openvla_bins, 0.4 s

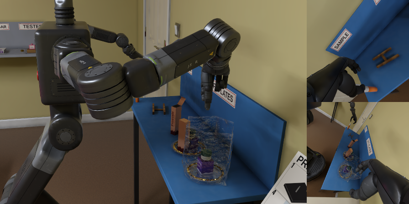R 154 -4 935, -1 94 33, 12 -33 94, 56, tips 15 11 125, 24 82 125, 6 82 126, -10 40 66, -22 39 59. L -71 -156 1846, -3 89 45, -99 3 -12, 42, tips 15 -18 124, 24 -75 125, 6 -75 126, -10 -41 66, -21 -39 60. Base. Camera 648, 1 -94 -33

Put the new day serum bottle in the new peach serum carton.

128 128 128 128 128 128 149 128 128 128 128 128 128 128 128 128 128 128 128 128 128 128 114 122 151 138 113 126 110 128 128 128 128 128 128 128 128 128 128 128 128 128 128 128 128 128 128
